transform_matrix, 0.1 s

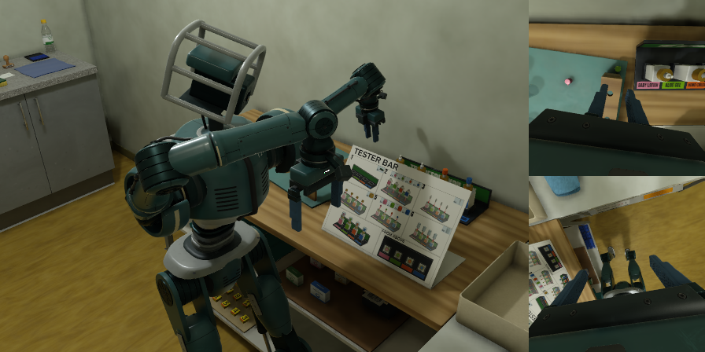R 412 -49 446, 0 0 -100, 0 -100 0, 110. L -47 772 172, 3 18 -98, 98 -22 -1, 32. Base. Camera 1030 -745 1073, -64 58 -50, 68 73 -4
right matrix: 1.000 0.000 0.002 0.412 0.000 -1.000 0.000 -0.049 0.002 0.000 -1.000 0.446; gripper: 0.110
left matrix: 0.215 0.976 0.033 -0.047 0.960 -0.218 0.176 0.772 0.179 -0.006 -0.984 0.172; gripper: 0.032
base: 0.000 0.000 0.000

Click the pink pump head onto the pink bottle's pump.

right matrix: 1.000 0.000 0.000 0.413 0.000 -1.000 0.000 -0.049 0.000 0.000 -1.000 0.446
left matrix: 0.216 0.976 0.031 -0.046 0.960 -0.218 0.176 0.772 0.179 -0.008 -0.984 0.172
base: -0.038 0.000 0.000
